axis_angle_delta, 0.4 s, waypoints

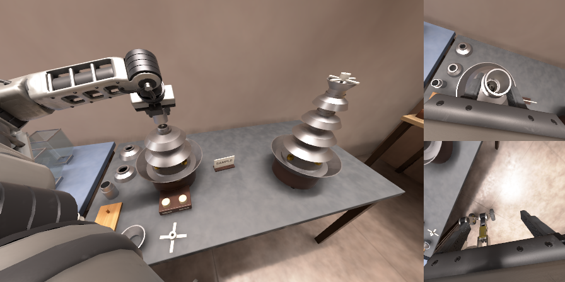R 387 -308 362, 0 0 -100, 0 -100 0, 110. L 403 437 350, 42 50 -76, 76 -64 0, 47. Base. Head 31 38. Camera 114 45 573, 67 41 -61, 52 -85 0

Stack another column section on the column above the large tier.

right position: 0.0 0.0 0.0
left position: -0.1 0.0 -0.2; rotation: -0.52 0.85 0.00 0.5; gripper: 3.7
base: 0.0 0.0 0.0
